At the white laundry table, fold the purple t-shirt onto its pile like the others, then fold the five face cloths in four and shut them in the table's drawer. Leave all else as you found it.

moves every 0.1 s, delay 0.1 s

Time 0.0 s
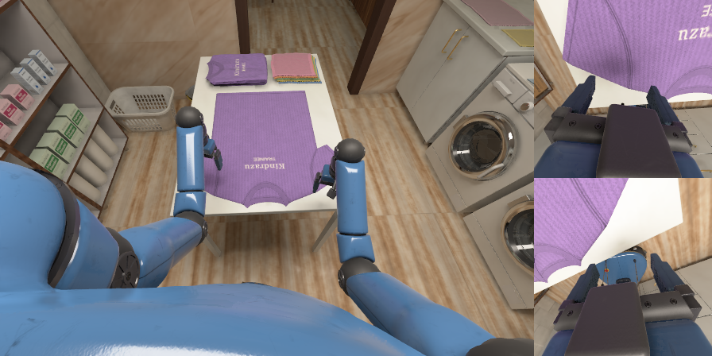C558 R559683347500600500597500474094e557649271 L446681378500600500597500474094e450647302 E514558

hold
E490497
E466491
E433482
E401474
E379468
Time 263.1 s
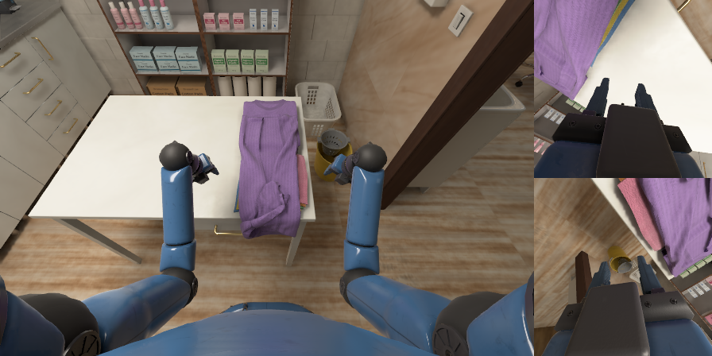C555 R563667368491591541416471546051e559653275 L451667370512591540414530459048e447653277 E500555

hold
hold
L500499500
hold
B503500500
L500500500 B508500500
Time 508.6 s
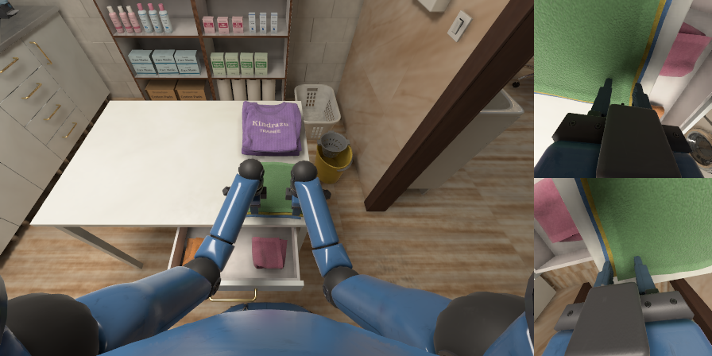C555 R531699352500600500508500600040e549653275 L491699354500600500499500400039e461651281 E500555

R500504500 L500504500
R500503499 L500504500
R500503499 L500503500
R500502500 L500502500
L500502500
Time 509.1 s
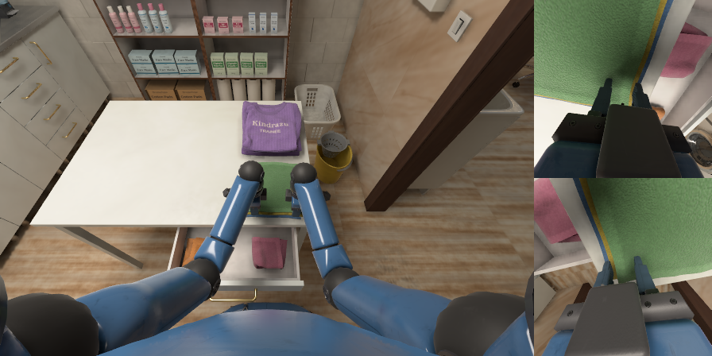C555 R531701352500600500508500600040e549653275 L491701354500600500499500400038e461651281 E500555

R500501500
hold
hold
R500501500
R500502500499500500494 L500501500500500500495
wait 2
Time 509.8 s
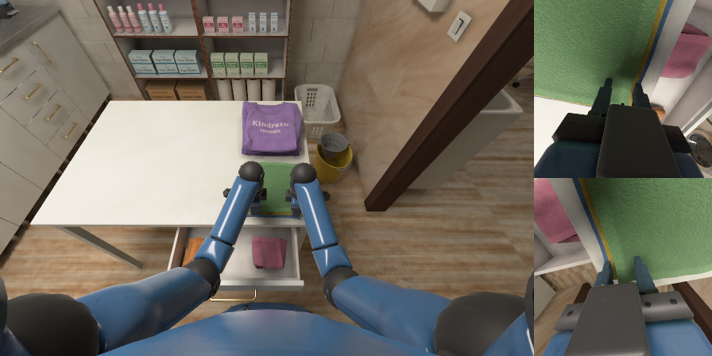C555 R531701352500600500508500600034e549653275 L492701354500600500499500400037e461651281 E500555

hold
R500501500500500500496 L500502500499500500496
hold
R500501501499500500495 L499501501500500500496
R501501502 L499501502
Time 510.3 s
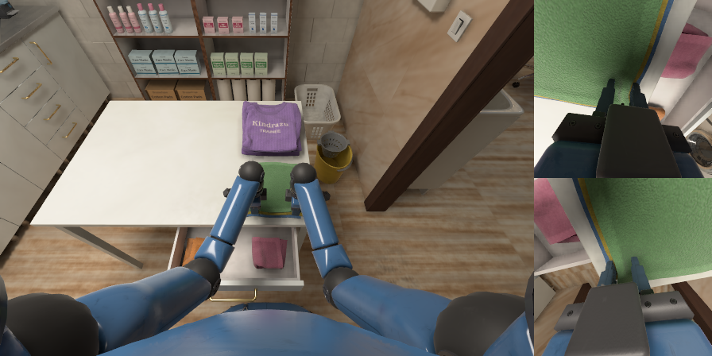C555 R531701353500600500508500600025e549653276 L491701355500600500499500400026e461651281 E500555

R501501503500500500496 L500501502500500500495
R500501503 L500501503
R500501503 L500501503
R500501503 L500501503
R501501504 L500502503
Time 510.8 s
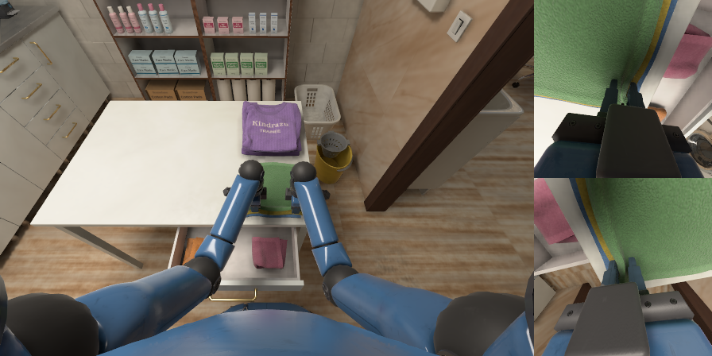C555 R531701354500600500508500600021e549653277 L492701356500600500499500400021e461650282 E500555

hold
hold
hold
L499500500
R500500501500500500496 L499500500499500501496
hold
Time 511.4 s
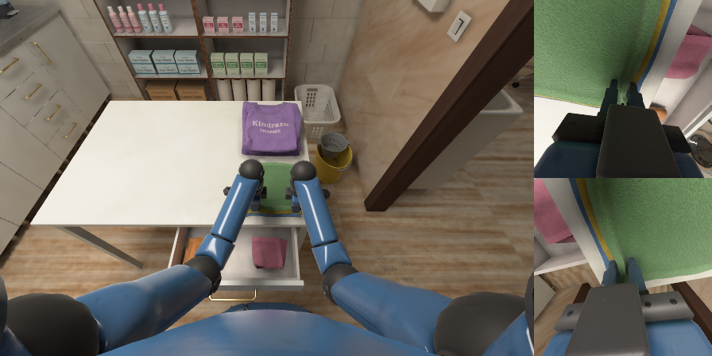C555 R531701354500600500508500600021e549652277 L491701356500600500499500400021e462650283 E500555

L500500501500500500500
R500500500
hold
R500500500500500500497
hold
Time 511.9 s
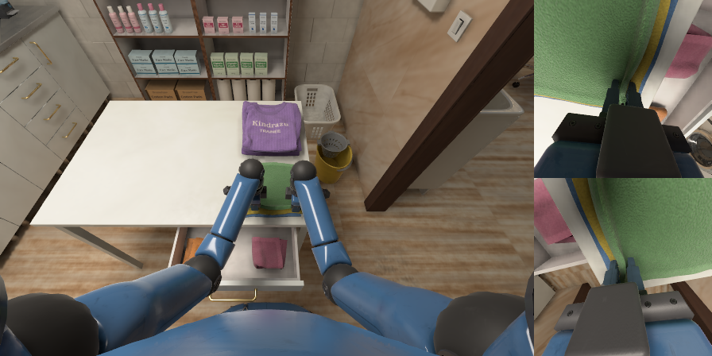C555 R531700354500600500508500600016e549652277 L491701356500600500499500400017e462650283 E500555

hold
R500501500499500500497 L500500500500500500496
R500500501
R501500502500500500495 L500500501500500500496
R501500502 L500500502
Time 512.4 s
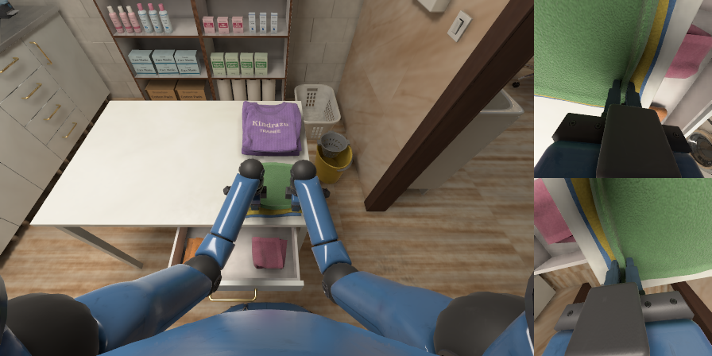C555 R531700355500600500508500600011e549652278 L491700357500600500499500400010e462650283 E500555

R500500502500500500496 L500499503500500500497
R500500503 L500499503
R501501503500500499495 L500500503
R501500502500500499495 L500500503
R500500502500500500500
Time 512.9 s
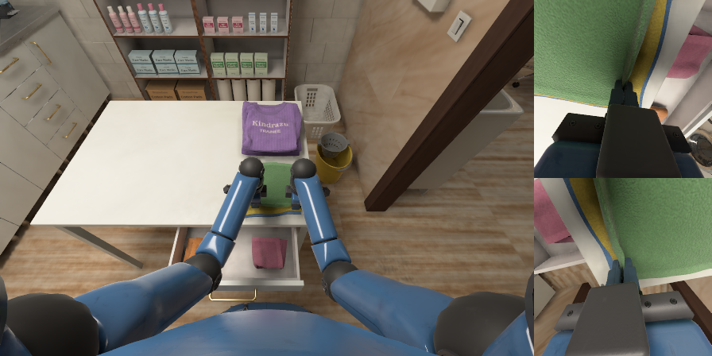C555 R531700356500600500508500600009e548652279 L492700358500600500499500400006e462649284 E500555

R500501502 L500501501500500500490
hold
hold
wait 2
R500499501 L500499500
R500497502 L500497501
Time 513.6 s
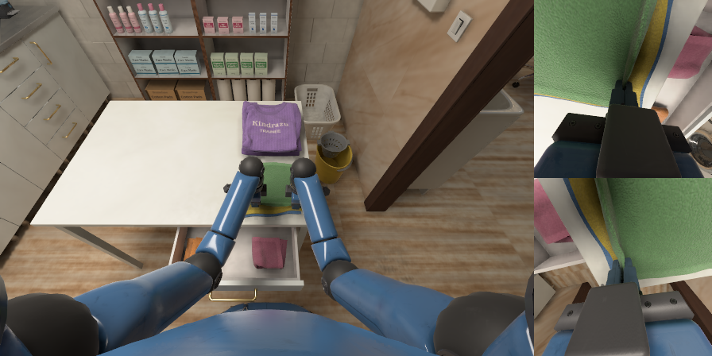C555 R531700356500600499508500600009e548652279 L492700358500600500499500400005e462649284 E500555

R500494503 L500494501
R501491502 L500491502
R501490501 L500490502
R500490501 L499490501
R500492502 L499492501
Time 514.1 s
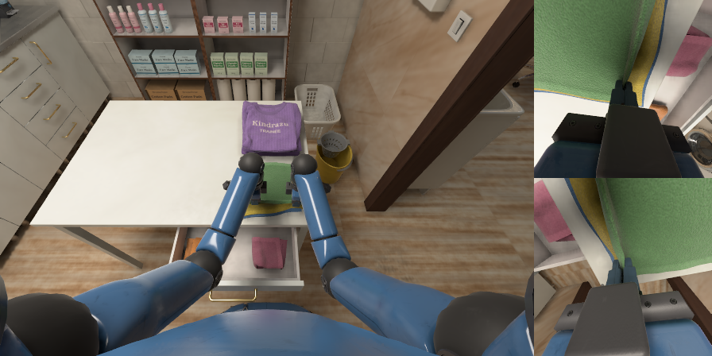C555 R531695357500600500508500600009e548651280 L491695359500600500499500400005e462649285 E500555

R500495501 L500495501
R500497501
L500499500
hold
hold
R500501499
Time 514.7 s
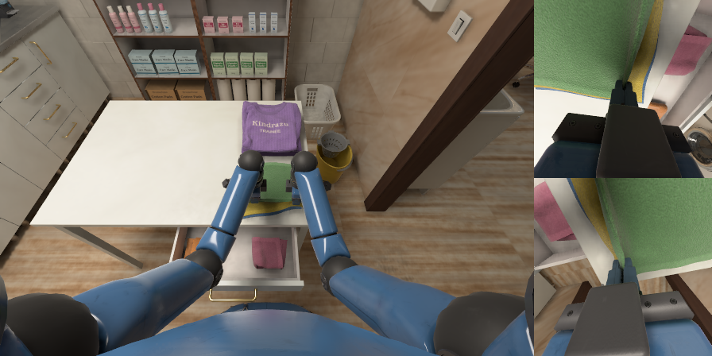C555 R531694357500600500508500600009e548651281 L491694359500600500499500400005e463648286 E500555

R500503499
R500505499
R500506498
R500506497
R500504497500500500510
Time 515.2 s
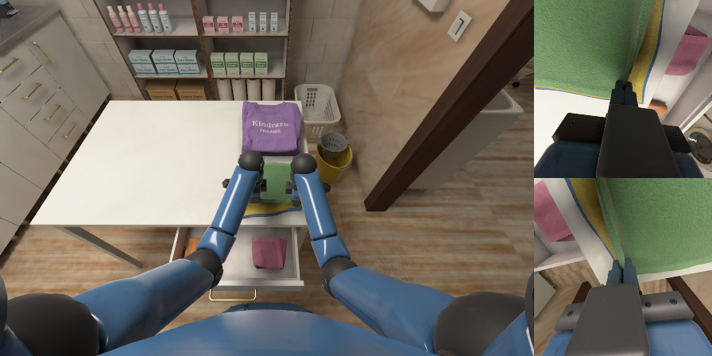C555 R531696357500600500508500600009e548651280 L492694359500600500499500400005e463648286 E500555

R500502497500500500504 L500499500
R500500497501500500528
R500500496 L500498501
R500500495500500500540
R500500496500500500531 L500498501
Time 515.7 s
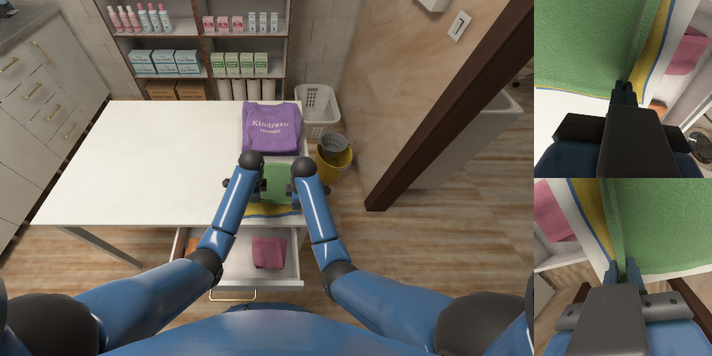C555 R531697355500600500508500600033e548652278 L492693360500600500499500400005e463648286 E500555

R500499497500500500519 L500497501
L500495502
R500498500 L500493504501500500500
R500496501 L500491506503500500500
R500494501500500500503 L500489507504500500500
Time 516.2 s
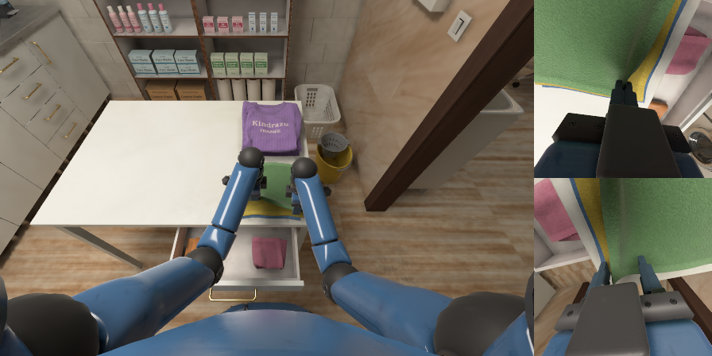C555 R531696354500600500508500600052e548652277 L492690362500600502499502400005e463648287 E500555

R500494501 L500487508505500500500
R500494501 L500486508506500500500
R500494501 L500488508505500501500
R500494502 L500489507505500500500
R500495502 L500491506504500500500
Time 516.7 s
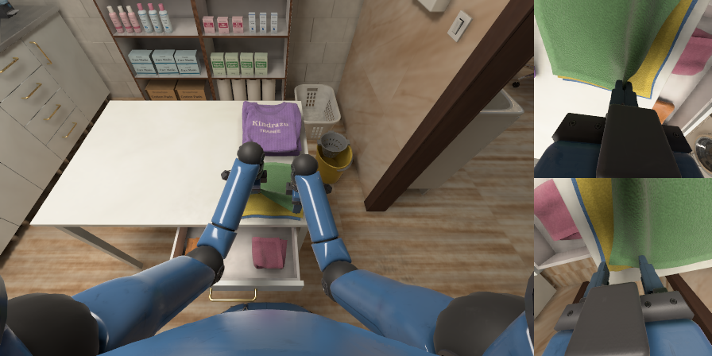C555 R531693355500600500508500600055e548652279 L492684366500599512499512401005e463647288 E500555

L499494504
R500499500 L500497502501500500500
hold
hold
R499499499501501500500
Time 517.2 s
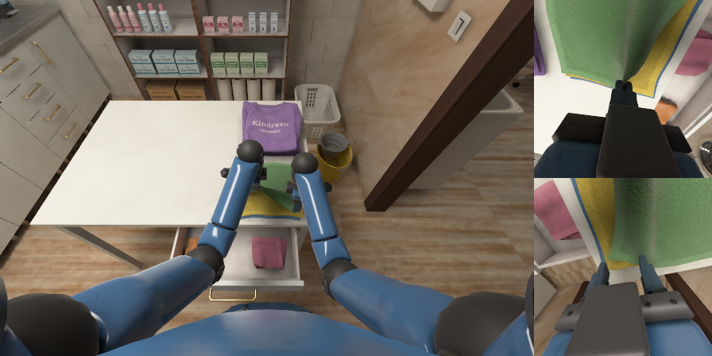C555 R531692355500600500508500600055e548652279 L492682367500599513499513401005e463647288 E500555

R499498498503502500500 L500499500501500500500
R499498496505504500500 L500498500
R498497495507505500496 L500497500501500500500
R498497494509507500500 L500496500501500500500
R497496493511508500494 L500495501502500500500
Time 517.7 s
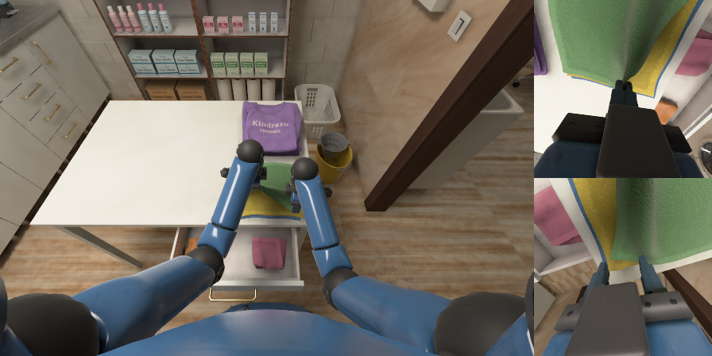C555 R530691353501599511516489598055e549654272 L492681367500599515499515401005e463647288 E500555

R496496493513509501500 L500495501502500500500
R496496493514509501500 L500495501502500500500
R497496493514510501496 L500495501502500500500
R496496493514510501494 L500495501502500500500
R496497494515510501500 L500495501502500500500
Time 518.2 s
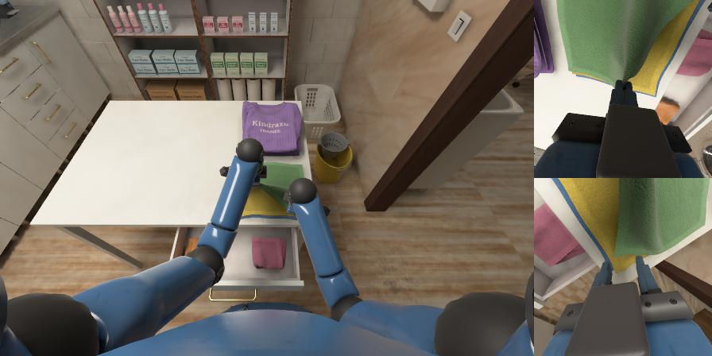C555 R528689350504593536534465587043e552657257 L492679368500598518499518402005e463647287 E500555

R496498495515509501497 L500495501502500500500
R495498496514508502500 L500496501
R495498497513508502500 L500496501502500500500
R495499499512508502500 L500496501
R494501500512508502495 L500496501502500500500
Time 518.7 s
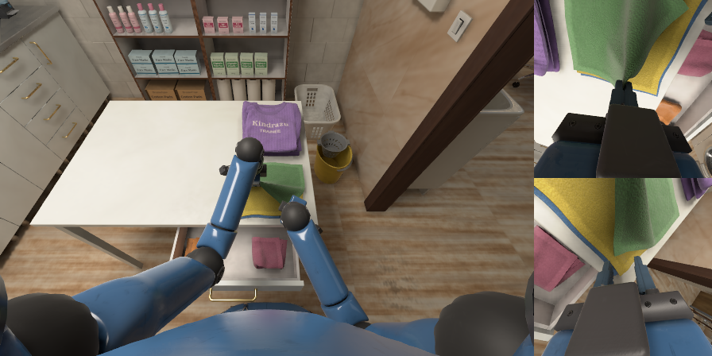C555 R525688348509581558548446569040e556658245 L492676368500598521499521402005e463648287 E500555

R493502501513508501500 L500496502
R492502501514508502500 L500496501502500500500
R491502501515508502500 L500496501
R491503501515508502495 L500496501502500500500
R490502502515507503500 L500496501502500500500
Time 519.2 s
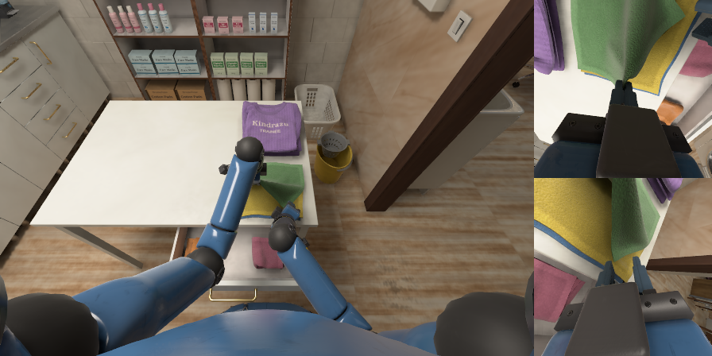C555 R521689349518563575559432544030e559658241 L492674369500597524499524403005e463648287 E500555

R490503502514507503500 L500496501502500500500
R491503502513507502500 L500496501502500500500
R491502502512506502497 L500497501
R492502501511504502500 L499497501501500500500
R494502501509503501500
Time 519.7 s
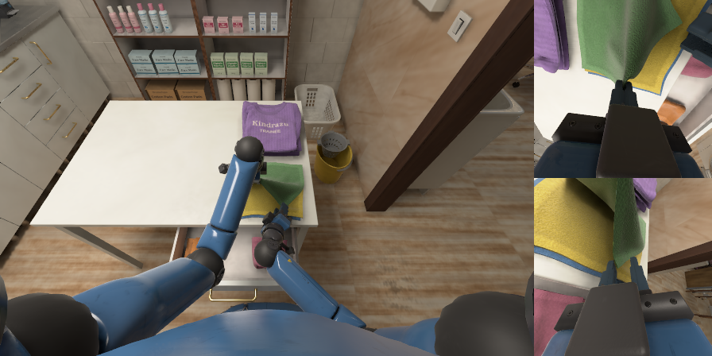C555 R516691350525544586565426519027e559658243 L492672370500596526499526404005e464648286 E500555

R496501501506503501500 L500498500501500500500
R497500501504502501500
R499500500
hold
hold
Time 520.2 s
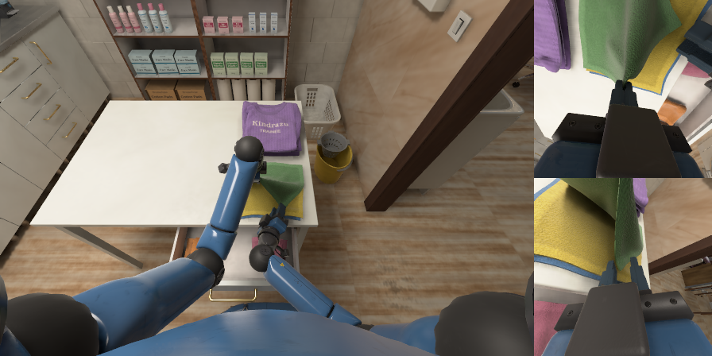C555 R515691350527539588566426512027e558658245 L492672370500596527499527404005e464648286 E500555

hold
R498500502501503502500
R495500504503506504500
R492500506504509505500
R491499509506512507503
R490499511507513508500
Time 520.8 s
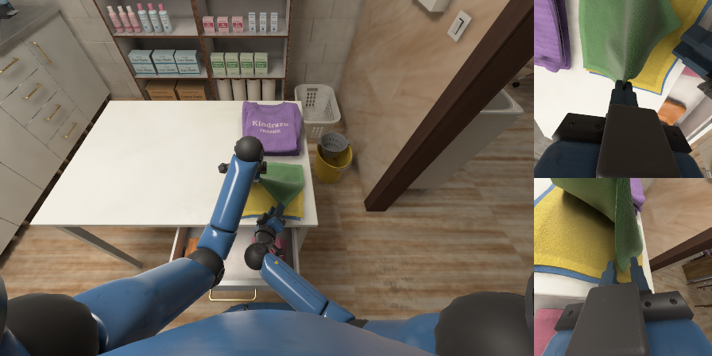C555 R512691352534536587571430501027e551658251 L492672370500596527499527404005e463648286 E500555

R490499511507513508500
R492499510505510506500
R495499510504507504500
R499501510
R502502510
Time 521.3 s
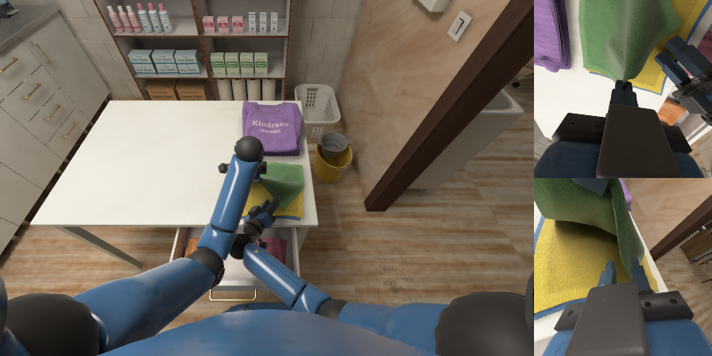C555 R509691358546531583577439480030e541656259 L492672370500596527499527404005e464648286 E500555

R504502510
R505503510
R506504510
R506504508
R505503506
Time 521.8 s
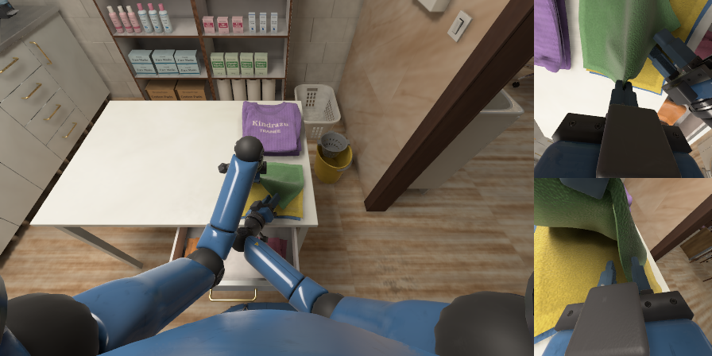C555 R511693364546531583577439480030e540655261 L492672370500596527499527404005e464648286 E500555

R503502504
hold
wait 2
R500500500500500500470
hold
hold
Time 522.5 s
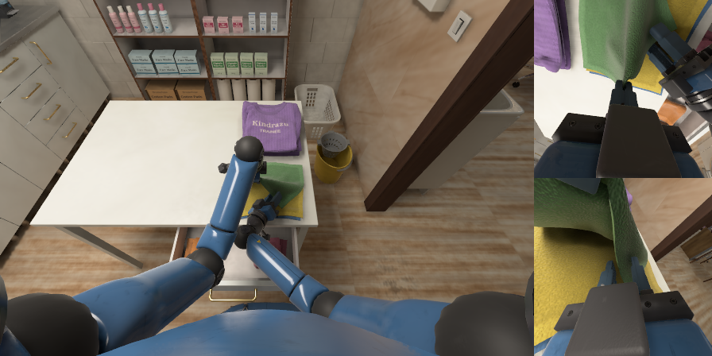C555 R512694365546532583577439480030e540655262 L492672370500596527499527404005e464648286 E500555

hold
hold
hold
hold
hold
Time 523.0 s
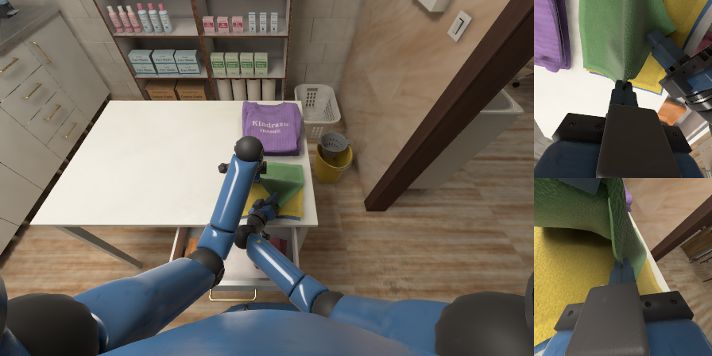C555 R512694365546532583577439480003e540655262 L492672370500596527499527404005e464648286 E500555

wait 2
R501497500499500499500
R502495499498499499500
R503493499497497498500
R504491499495496497500
R505490499494495497500
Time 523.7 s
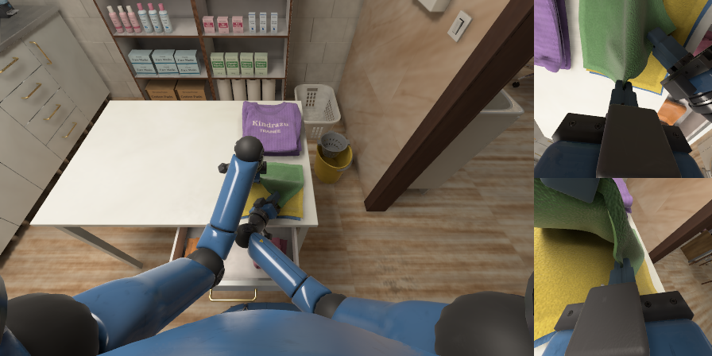C555 R514691365544535583576436486003e542656260 L492672370500596527499527404005e464648286 E500555

R505490499494495497500
R505490499493494497500 L500500500501500500500
R505490501492493497500 L500499501
R506491502491492496500 L500499501501500500500
R507491502489491496500
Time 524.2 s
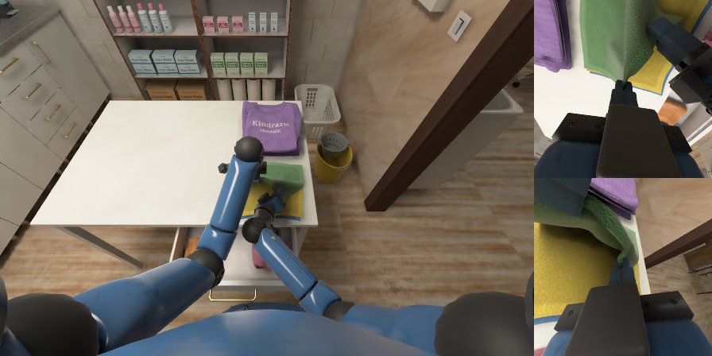C555 R516686365536544582572431505003e547657256 L492672370501596528499528404005e464648286 E500555

R507490502488490496500 L500499500502500500500
R507490503488489496500 L500498501
R506490504488488495500 L500498501502500500500
R505490504488488495500 L500498501502500500500
R505491503488488495500 L500499501502500500500
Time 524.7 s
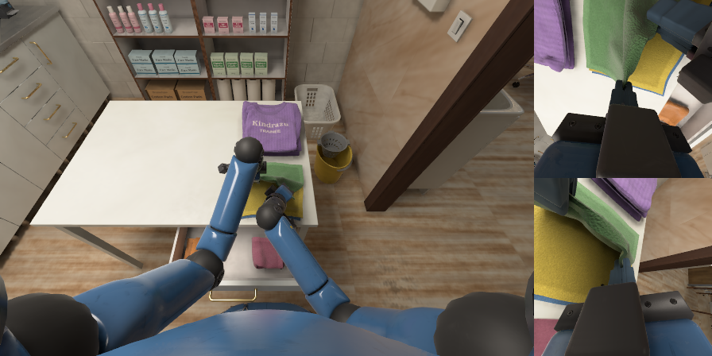C555 R520680367523560576563431536003e549657256 L492671371501595531499531405005e463648285 E500555

R504491503489488495500 L500499501502500500500
R504491503489488495500 L500498501502500500500
R504491503489488495500 L500498501502500500500
R503491504489488495500 L500497501502500500500
R503491504489487495500 L500497502503500500500
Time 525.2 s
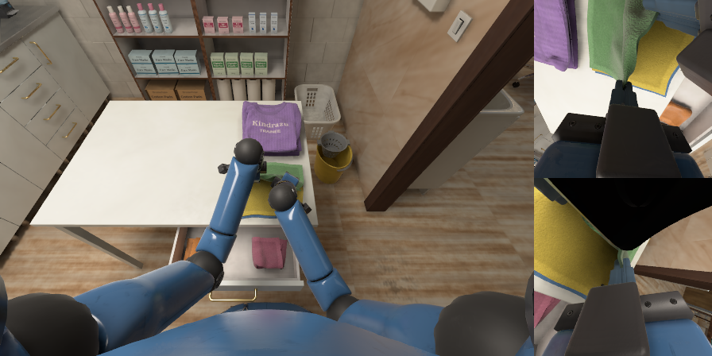C555 R522675369513574566545436562003e548656262 L492670371501594534499534406005e463649285 E500555

R503491504489486495500 L500497502
R503491504489486495500 L500497502502500500500
R502491504489486495500 L500496502503500500500
R502491504490486495500 L500496502
R502492504491487495500 L500497501502500500500
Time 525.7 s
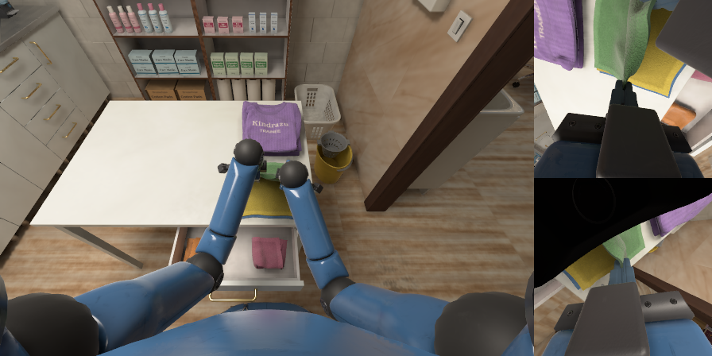C555 R524671371504585552520448583003e546654272 L492669372501593538499538407005e463649284 E500555

R502493503491489496500 L500497501502500500500
R502494503492490497500 L500497501502500500500
R501494502494491497500 L500497501502500500500
R501496501496494498500 L500498501
R501498501498497499500
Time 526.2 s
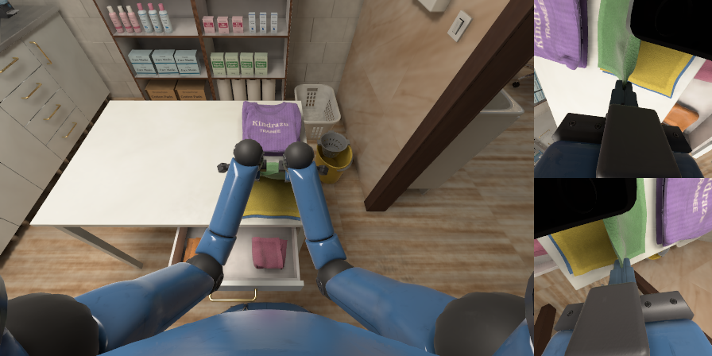C555 R524668372501591541502459591003e545651280 L492668373501592540499540408005e463649284 E500555

hold
hold
hold
R500497503 L500497503
R500494507 L500494507
R500491512 L500491513501500500500
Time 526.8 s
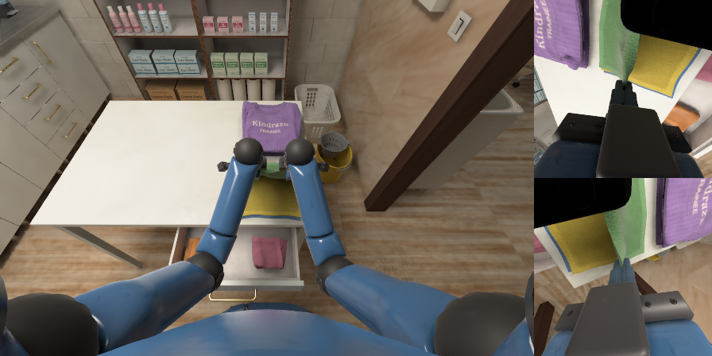C555 R525666374501591541502459591003e545650283 L492666375501592540499540408005e464648285 E500555

R500489516500499500500 L500488518
R500485520501499500500 L500485521501500500500
R500482522 L500483522502500500500
R500481521501500500500 L500481521
R499480519501500500500 L499480519502500500500
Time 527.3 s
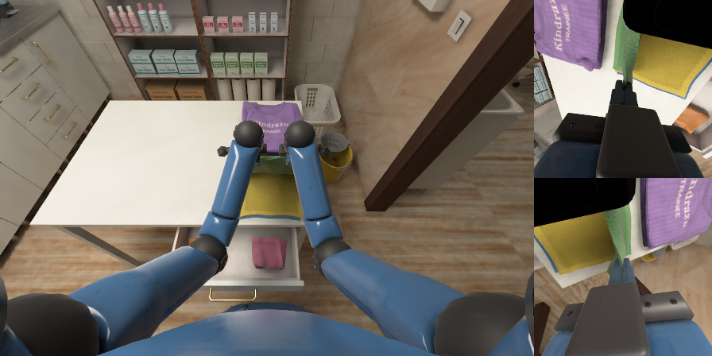C555 R525658385501591542501458591003e543644293 L492658386501591542499542409005e466642295 E500555

R499481515502500500500 L499480515
R500481511 L499481510502500500500
R499480507502500499500 L498480505503499500500
R496478505503499500500 L497478502503499500500
R493478503503498500500 L494477501503499500500
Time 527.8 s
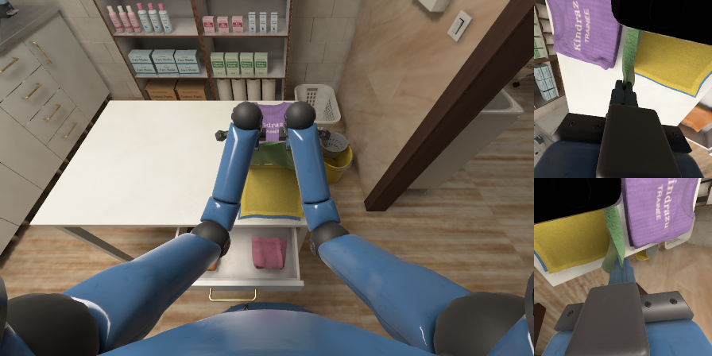C555 R524647391501589545501455589003e541639300 L491647391501589545499545411005e467638301 E500555

R491478503503498500500 L491479501503498500500
R489482502503498500500 L490483501504498500500
R488488501503498500500 L488488500503498501500
R487494498503498500500 L486493497503497501500
R484498495502497500500 L484497494502497500500
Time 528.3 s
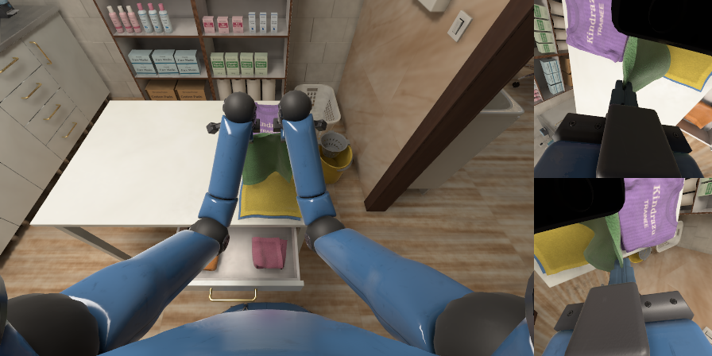C555 R518639392499587550498450586003e538637302 L485639391498586550502550414005e466638302 E500555

R480499491502496500500 L480500489502497500500
R476499488502496500500 L476500485502496500500
R472500485501496500500 L473500481501495500500
R470500483501495500500 L471500478501495500500
R470500482501495500500 L470500476501495500500
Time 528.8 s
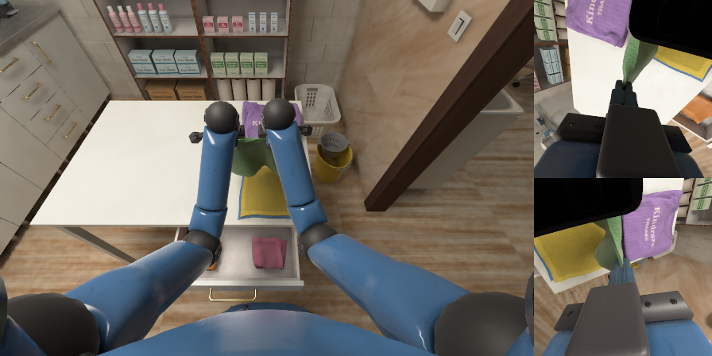C555 R504639385495585552491448585003e533639297 L472639382495585552509553415005e460644295 E500555

R469500481501495500500 L470500474501495500500
R469500481501495500500 L470501474501495501500
R470500481501495501500 L471501475501495501500
R472500482501495501500 L472500478501495500500
R473501484501495500500 L474500479500495500500
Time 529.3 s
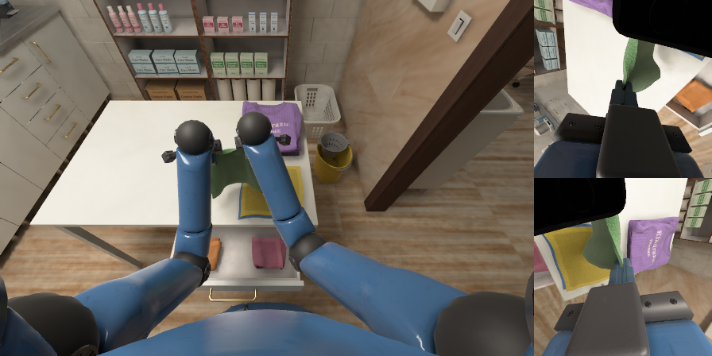C555 R487639375490584553484446582003e527640292 L455639369490584554516555418005e453650285 E500555

R474501486501496500500 L476501481500496500500
R475501486501496500500 L476501482501496501500
R475501485501495500500 L476501481501495501500
R475501485501495501500 L476501480501495500500
R475501485501496501500 L476502480501495500500
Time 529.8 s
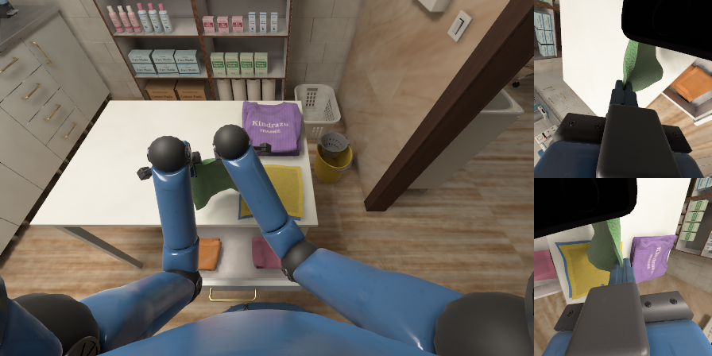C555 R473640367485583554477444580003e522641287 L442640359485583554522556420005e449653277 E500555

R475502486501496500500 L477503481501495500500
R476502487501495500500 L478503482501496500500
R478502487501495500500 L479503483501496501500
R481503489500496501500 L482503486500496501500
R484504491500497501500 L485503489500497500500
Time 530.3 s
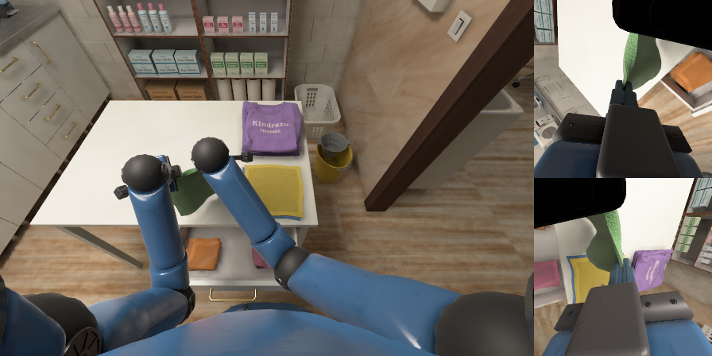C555 R461642361481582553471443577003e518641284 L430642349480582553528557423005e446656268 E500555

R487503494 L488503492501498500500
R490504496 L491503495
R494505499500499500500 L494505498500499500500
R497506501 L496506501
R498507503 L498507504
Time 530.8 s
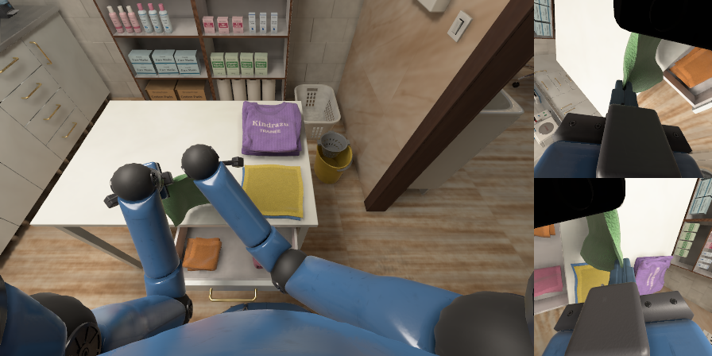C555 R456644359479582553470443576003e517641283 L425644347479582554530557424005e445656264 E500555

R498508505 L498509505
R498510506 L498510506
R498510507501500500500 L498511506
R498511508 L498511507
R498511508 L498511508
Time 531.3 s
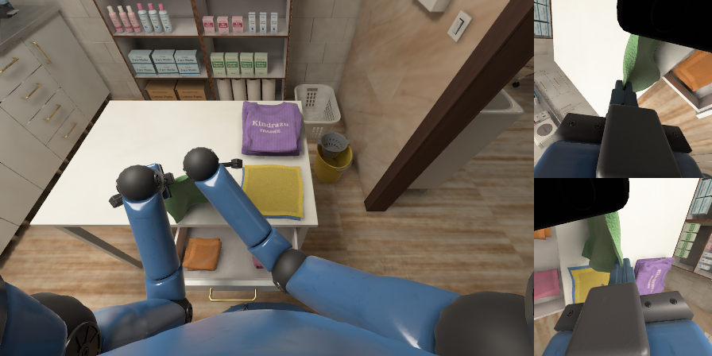C555 R454650363479582554470443576003e517641283 L424650351479582553530557424005e445657262 E500555

R497512510 L497511510
R496512512 L495512512
R494513514 L494513514
R493514515 L494514516
R493514517 L493514517
